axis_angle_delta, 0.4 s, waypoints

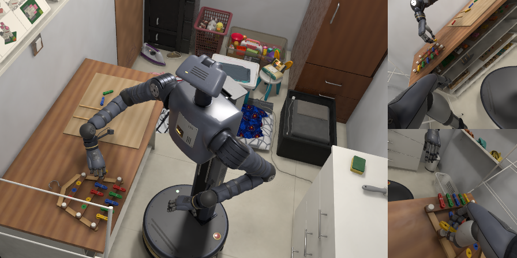R 409 -241 74, -1 1 -100, 24 97 1, 10, tips 16 34 125, 22 59 125, 3 58 124, -11 47 116, -21 39 60. L 199 137 35, 0 0 -100, -50 86 0, 96, tips 15 12 123, 21 -106 124, 4 -106 125, -13 -107 122, -28 -104 102. Base. Camera 870 747 1622, -49 -46 -74, -77 63 11

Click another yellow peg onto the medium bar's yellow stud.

right position: 7.1 6.3 -0.2; rotation: 0.00 -0.01 -1.00 31.3; gripper: 0.0; thumb: 0.0 0.9 -0.3; index: 0.0 -0.4 -0.1; middle: 0.0 -0.3 -0.1; ring: 0.0 0.0 0.0; little: 0.0 0.0 0.0
left position: 0.0 0.0 0.0
